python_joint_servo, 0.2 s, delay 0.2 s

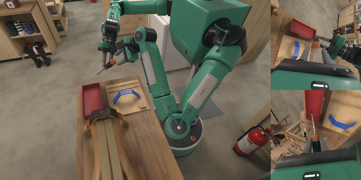R joints 83 35 -84 114 71 -63 -32, 577 -14 298, 33 45 -83, -84 -26 -48, 27. L joints 54 29 -45 133 -131 94 85, 514 45 367, 54 -46 -70, -1 -84 54, 44. Torso joints 775. Base. Camera 583 676 798, -16 -67 -73, -96 26 -3
right.servo_j([1.455, 0.616, -1.469, 1.983, 1.232, -1.100, -0.551])
right.gripper.move(0.027)
left.servo_j([0.944, 0.505, -0.781, 2.319, -2.282, 1.636, 1.485])
left.gripper.move(0.044)
torso.move(0.775)
base.move(0.000, 0.000, 0.000)

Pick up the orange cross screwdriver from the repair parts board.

right.gripper.move(0.014)
left.servo_j([0.891, 0.446, -0.787, 2.259, -2.368, 1.617, 1.615])
